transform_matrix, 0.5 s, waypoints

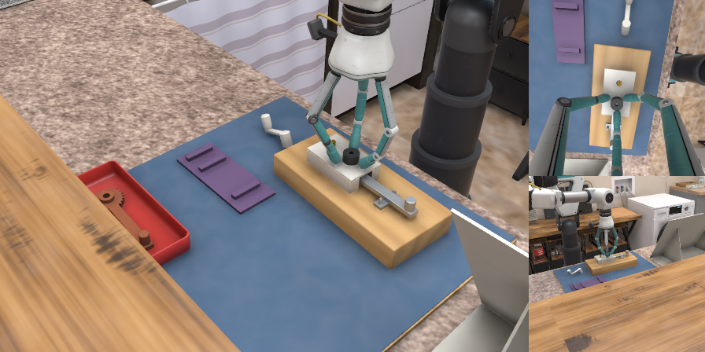R 396 87 89, 0 0 -100, -90 43 0, 31, tips 0 -22 200, 18 11 199, -19 11 200. Camera 927 555 636, -47 -60 -64, -78 63 -1
matrix: -0.426 -0.905 0.003 0.396 -0.905 0.426 -0.003 0.087 0.002 -0.004 -1.000 0.089; gripper: 0.031; thumb: 0.000 -0.022 0.200; index: 0.018 0.011 0.199; middle: -0.019 0.011 0.200

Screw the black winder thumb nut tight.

matrix: 0.745 -0.667 0.004 0.396 -0.667 -0.745 0.000 0.087 0.003 -0.003 -1.000 0.089; thumb: 0.000 -0.021 0.200
